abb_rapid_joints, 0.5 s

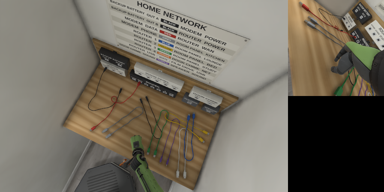R joints -40 46 108 -30 38, 301 -391 824, 7 -19 -98, 100 1 7, 12, tips 15 27 124, 15 65 126, 7 44 63, -10 43 56. Torso joints 814. Base. Camera 189 -407 2063, 30 -8 -95, -28 -96 -1
MoveAbsJ [-39.8,45.8,108.3,-30.3,38.2], vmax, fine, tool0;
g_MoveTo 12.3;
Set_thumb [15.4,27.4,124.3];
Set_index [15.0,65.0,125.8];
Set_middle [6.7,44.4,63.2];
Set_ring [-9.9,43.3,56.1];
Set_torso [813.7];
Set_base [0.0,0.0,0.0];

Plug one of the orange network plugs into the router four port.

MoveAbsJ [-42.3,50.7,112.9,-33.6,43.5], vmax, fine, tool0;
g_MoveTo 10.8;
Set_thumb [15.4,28.5,124.3];
Set_index [14.9,65.0,125.7];
Set_middle [6.8,42.2,72.1];
Set_ring [-9.9,40.0,65.3];
